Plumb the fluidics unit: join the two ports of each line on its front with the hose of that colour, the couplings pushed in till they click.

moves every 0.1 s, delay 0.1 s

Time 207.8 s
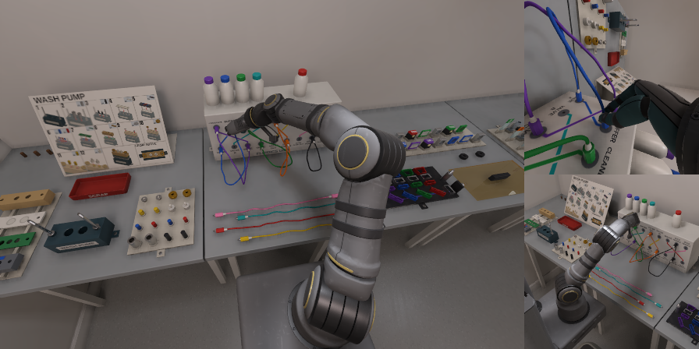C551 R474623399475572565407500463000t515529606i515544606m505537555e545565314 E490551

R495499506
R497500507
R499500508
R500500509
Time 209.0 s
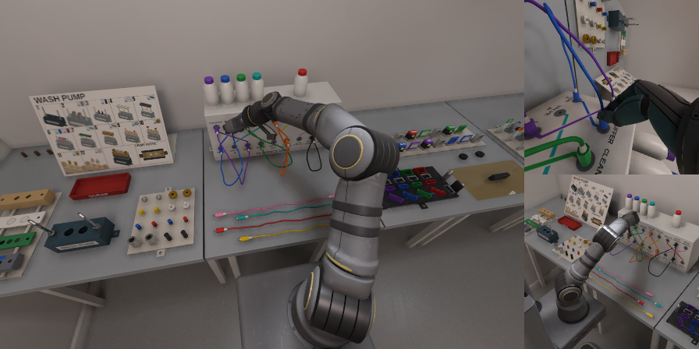C551 R473623400474572564407500463000t520531605i515543606m505538554e543566315 E490551

R502499511
R501499513
R501500514
R501500513
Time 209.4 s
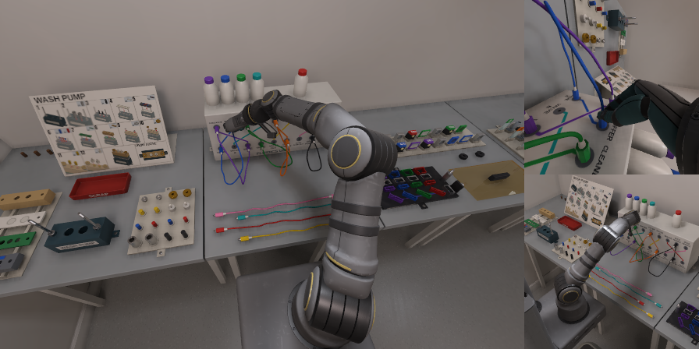C551 R473622401474572564407500463000t520532605i515544606m505538554e543567316 E490551

R501502510
R500503506
R499504501
R498504497
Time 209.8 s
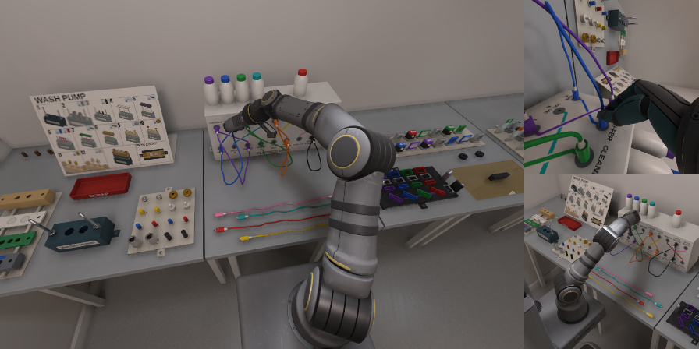C551 R473622401474572564407500463000t520532605i515544606m505538554e543567317 E490551

R499504497
R499503498
hold
hold
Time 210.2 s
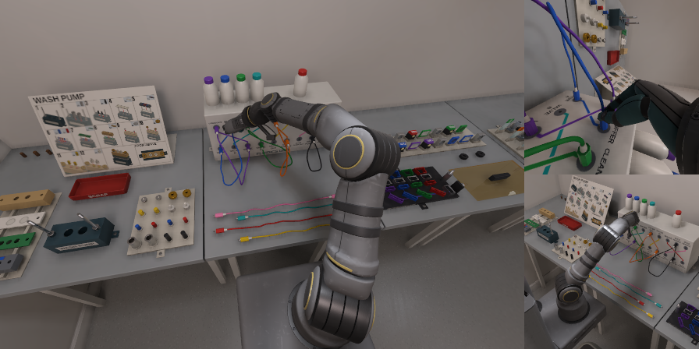C551 R473623400475572565407500464000t518531606i515543606m505538554e544566314 E490551

R500498498
R501494496t496506497i500496498m500499502
R502488492t495498499i499505500m500499505
R503484489t496493499i498511500m500500505
R504485490t498491500i498514500m500500505
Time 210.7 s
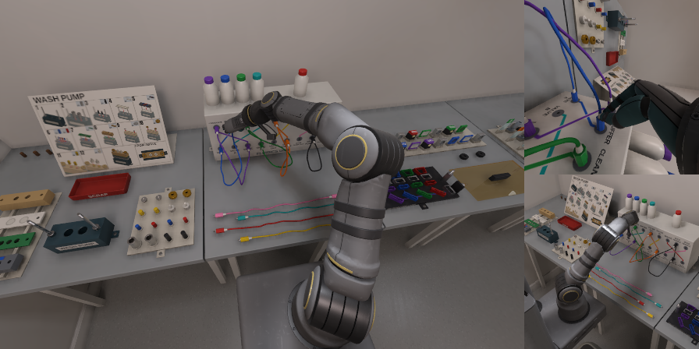C551 R473621398474572565407500463000t514531604i514544605m505537557e544564313 E490551

R504489493m500500504
R502493497m500500502
Rm500500501
Rm500500501
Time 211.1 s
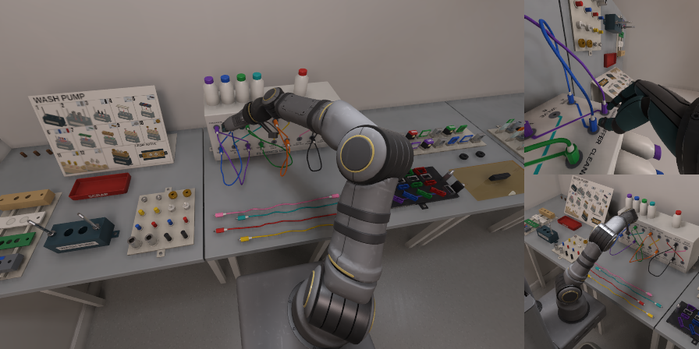C551 R474617396475572565407500463010t513523604i513556605m506537562e545562310 E490551

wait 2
B500497500
B498488500
B496476500
B494463500
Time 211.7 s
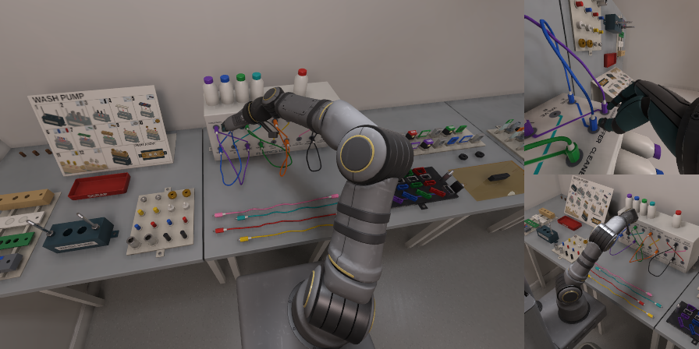C551 R474617396475572565407500463011t513523604i513556605m506537563e546561310 E490551

B492452500
B491443500
B490437500
B489435500
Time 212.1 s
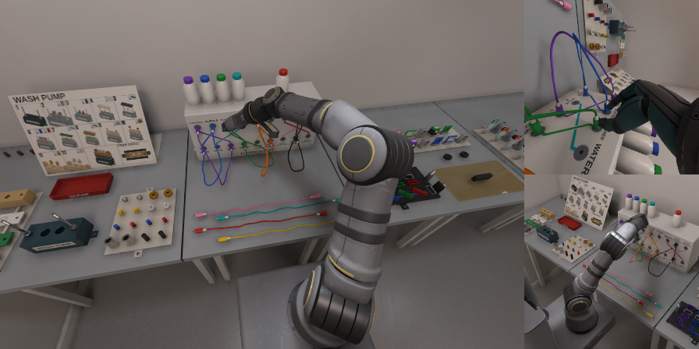C551 R475617396475572565407500463011t513523604i513556605m506537563e545561310 E490551

B489435500
B490439500
B491444500
R500500500 B493453500
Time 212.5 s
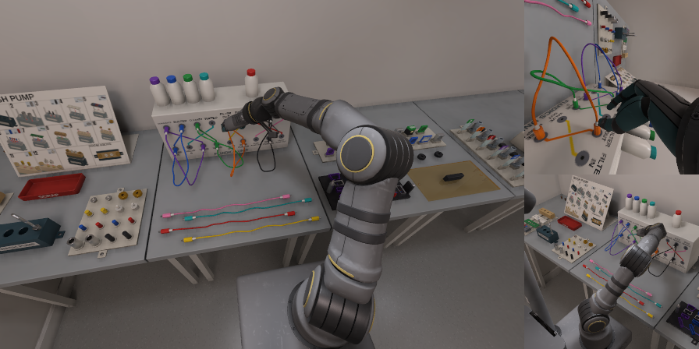C551 R474617396474572565407500463011t513523604i513556605m506537563e544562310 E490551

B494464500
B496476500
hold
hold
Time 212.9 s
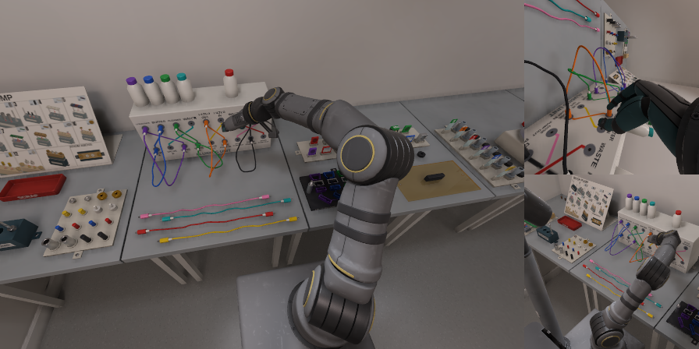C551 R474617396474572565407500463011t513523604i513556605m506537563e544562310 E490551

hold
hold
hold
hold
